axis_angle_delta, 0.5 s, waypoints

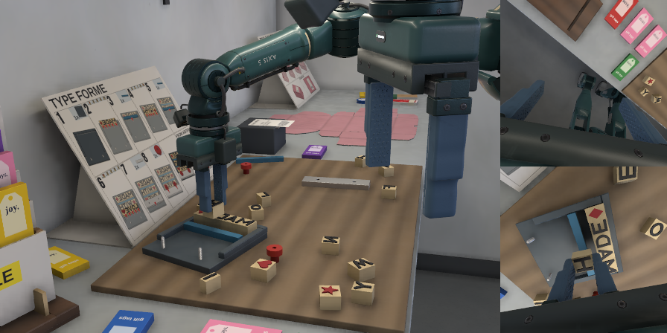R 563 -200 89, 0 0 -100, -59 -81 0, 27. L 353 270 288, 0 0 -100, 18 -98 0, 110. Base. Camera 454 699 430, 5 -95 -30, -100 -4 -3

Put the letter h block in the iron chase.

right position: 1.5 1.7 -1.0; rotation: 0.04 -0.13 0.99 3.8; gripper: 1.8
left position: 0.0 0.1 0.0; rotation: -0.95 0.30 0.03 0.1
base: 0.0 0.0 0.0
